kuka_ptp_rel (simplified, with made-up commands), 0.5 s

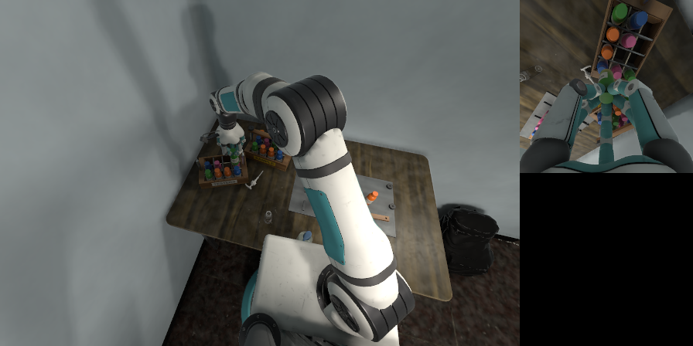R joints -43 43 85 0 53 59, 510 419 224, 0 -1 -100, 96 -27 0, 18, tips 0 -17 146, 16 -6 146, 10 14 146, -10 14 146, -16 -5 146. Torso joints 742. Base. Camera 9 203 923, 51 10 -86, 20 -98 0

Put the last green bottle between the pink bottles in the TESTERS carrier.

PTP_REL {A1 -1.96, A2 7.21, A3 -10.96, A4 0.14, A5 3.80, A6 4.83}
GRIP(2.8)
